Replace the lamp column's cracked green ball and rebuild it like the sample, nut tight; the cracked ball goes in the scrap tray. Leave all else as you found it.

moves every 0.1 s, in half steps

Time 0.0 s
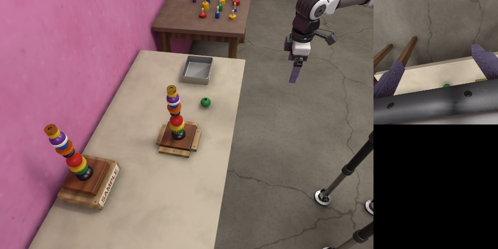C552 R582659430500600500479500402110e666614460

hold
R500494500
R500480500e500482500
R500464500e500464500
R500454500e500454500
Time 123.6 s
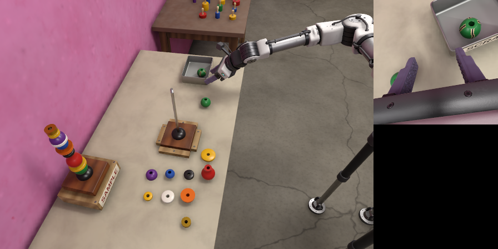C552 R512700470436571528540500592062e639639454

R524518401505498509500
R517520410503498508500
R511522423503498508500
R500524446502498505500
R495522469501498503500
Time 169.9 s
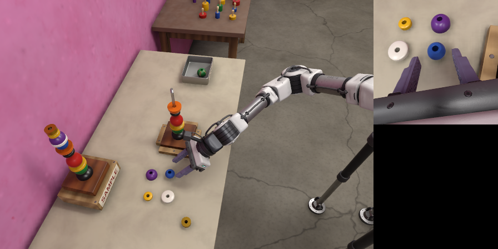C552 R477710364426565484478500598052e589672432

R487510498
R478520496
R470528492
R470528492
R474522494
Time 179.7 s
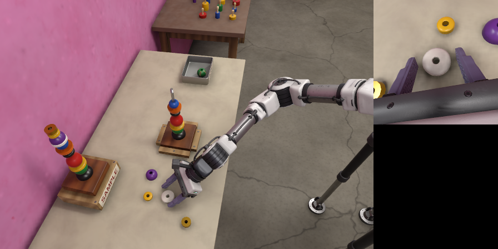C552 R468718341429565474466500594062e575674419

hold
hold
R502500501500500500473
hold
R500500500
hold
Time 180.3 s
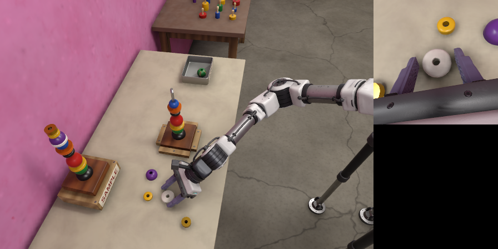C552 R468718341429565474466500594051e575674419

hold
hold
hold
hold
R500480500
R499458502500502500500
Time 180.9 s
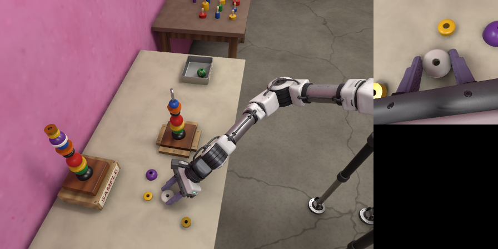C552 R468715341429565474466500594044e575674419

R501430507500504500500
R502412514500508500500e493470514
R502400523500510500500
R504398533500512500500
R505400545500514500500
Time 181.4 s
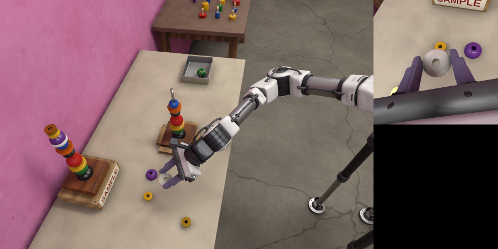C552 R468692347427565480474500597044e573665423

R505404554500514500500
R506408561500512500500
R507412563500512500500
R508416571500512500500
R508420573500512500500
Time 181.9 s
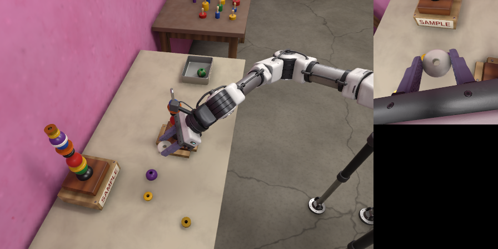C552 R470668363425565489485500599044e576653431

R510424579500512500500
R511426581500512500500
R511430586500512500500
R510434588500512500500
R510442592500514500500
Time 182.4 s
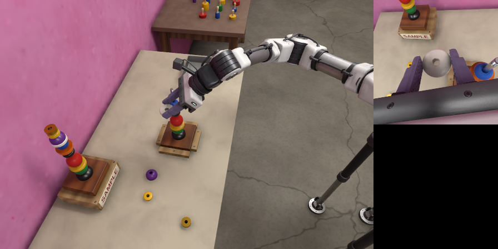C552 R473650385424565497496500600044e584644439

R512448593500512500500
R512466584500510500500
R509482572500510500500
R505502549
R502514532500506500500
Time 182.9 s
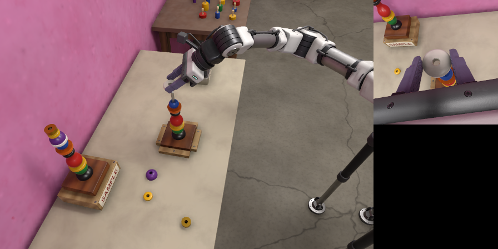C552 R476645403424565503504500600044e592641444

R502514514
hold
hold
hold
R500508500
R500516500
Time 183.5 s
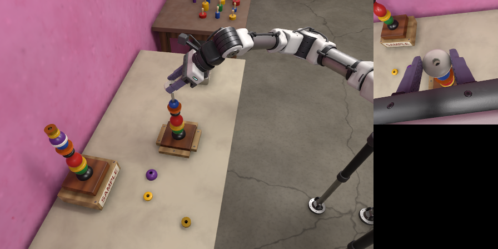C552 R476647405424565504505500600044e593642445

R500520500
R500522500
R500536500
R500550500
R498554499
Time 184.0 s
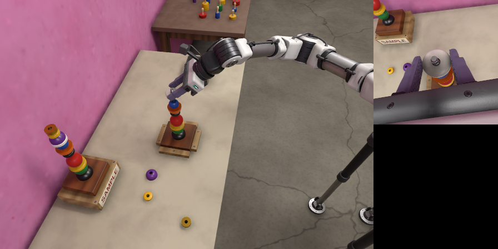C552 R476656405424565504505500600044e594648445

R501546498
R501532498
R500522500
hold
hold
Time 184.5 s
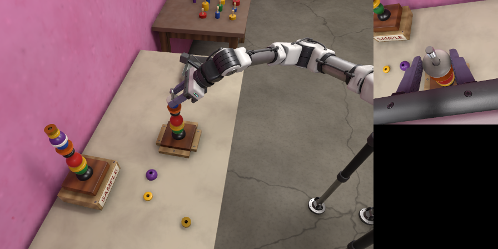C552 R476662404424565504505500600044e596652444

hold
R500502500501500498514
hold
R500500500
hold
hold
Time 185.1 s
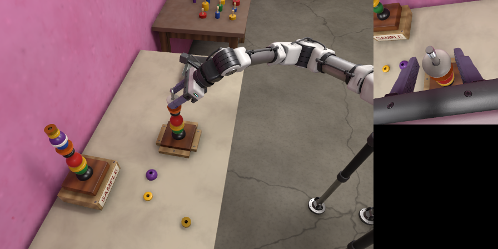C552 R476663404424565504505500600058e595652444

hold
R500500500500500500504
hold
hold
hold
R518494500
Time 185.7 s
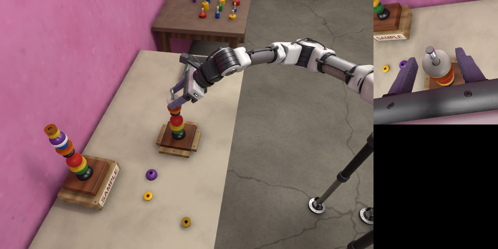C552 R476663404424565504505500600062e595652444

R538486499
R559478498e541492520
R566480492500498500497
R560492483500496500500
R542512469500494500500
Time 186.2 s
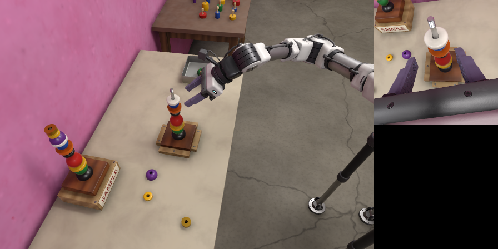C552 R491659402424565503504500600062e605652448

R516538454500492500500
R493562441500490500500
R475576434500490500500
R464582433500490500500
R455582438500490500500
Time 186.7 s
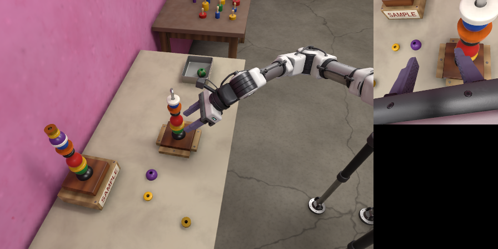C552 R486676386424565496495500600059e600660444

R450582439500490500500
R446580442500490500500
R444580446500488500500
R441580448500488500500
R436578453500490500500
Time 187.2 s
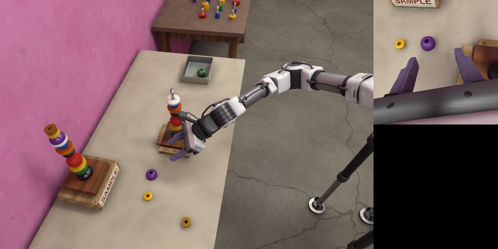C552 R472697372425565489485500599059e588668434

R436574457499490502500
R439566465499490502500
R453550477
R468532489500496500500
R484514497
